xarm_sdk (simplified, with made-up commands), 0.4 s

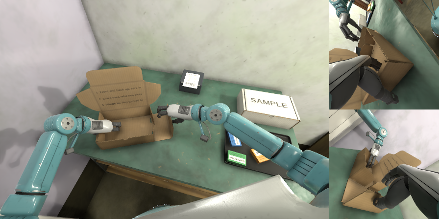R 462 -123 86, 41 30 -86, 40 79 46, 51, tips 15 13 124, 21 80 126, 4 79 125. L 511 146 25, 45 10 -89, 0 99 11, 81, tips 15 1 125, 21 -95 125, 4 -94 126. Base. Head -15 52. Camera 109 -19 615, 60 -16 -79, -26 -97 0
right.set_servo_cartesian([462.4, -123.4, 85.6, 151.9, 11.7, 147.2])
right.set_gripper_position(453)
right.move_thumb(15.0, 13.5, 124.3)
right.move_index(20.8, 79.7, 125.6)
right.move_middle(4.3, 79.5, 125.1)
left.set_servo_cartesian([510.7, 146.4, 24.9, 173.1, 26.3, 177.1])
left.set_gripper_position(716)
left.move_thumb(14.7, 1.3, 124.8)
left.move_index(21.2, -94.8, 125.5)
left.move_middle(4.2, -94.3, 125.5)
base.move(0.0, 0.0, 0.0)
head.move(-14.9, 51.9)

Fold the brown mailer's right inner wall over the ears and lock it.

right.set_servo_cartesian([468.0, -124.6, 86.0, 151.4, 17.3, 152.0])
right.set_gripper_position(438)
right.move_thumb(15.0, 15.4, 124.3)
right.move_index(20.7, 79.4, 125.6)
right.move_middle(4.2, 79.9, 125.1)
left.set_servo_cartesian([510.1, 145.7, 17.2, 172.1, 26.1, 176.8])
left.set_gripper_position(532)
left.move_thumb(15.7, -5.2, 125.8)
left.move_index(21.5, -91.3, 126.1)
left.move_middle(4.2, -92.5, 125.5)
base.move(0.0, 0.1, 0.0)
